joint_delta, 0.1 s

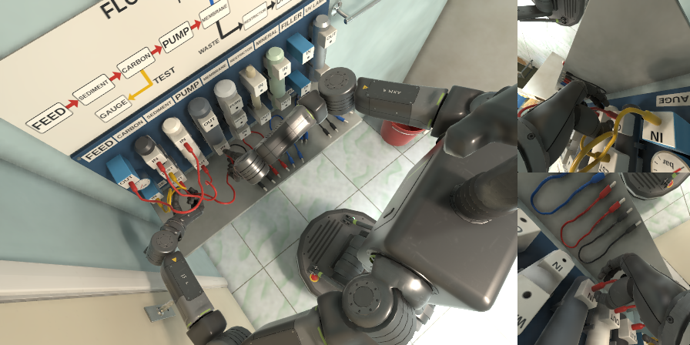R joints 77 -4 -94 75 -136 83 84, 546 85 142, 94 -4 -33, -33 -6 -94, 25, tips 15 27 125, 24 67 125, 6 67 125, -10 40 67, -22 39 59. L joints 46 53 -50 77 -66 54 -19, 582 267 143, 80 -60 -11, 43 43 80, 28, tips 15 -24 124, 24 -67 125, 6 -66 125, -10 -40 66, -22 -40 60. Torso joints 378. Base. Camera 151 279 972, 31 -23 -92, -79 -61 -11

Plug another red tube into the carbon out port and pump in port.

R498511497551494527531499t500500500i500500500m500501500r500500500l500500499 L483516506512509496489499t500500501i500500500m500500500r500500500l500500500 B500500500
